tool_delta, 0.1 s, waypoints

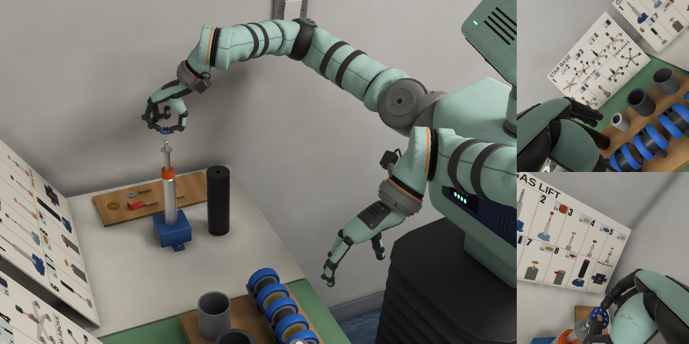R -169 606 1026, -2 99 -17, -98 1 20, 10, tips 14 23 91, 15 53 92, 5 38 53. L 162 618 666, 0 100 0, 87 0 50, 81, tips 13 10 103, 18 -89 104, 3 -89 105. Base. Camera 873, 2 56 83, 100 -3 0

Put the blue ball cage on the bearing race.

R498501521504499501490t501506497i501494497m500499501 L500500500500500500500 B500500500
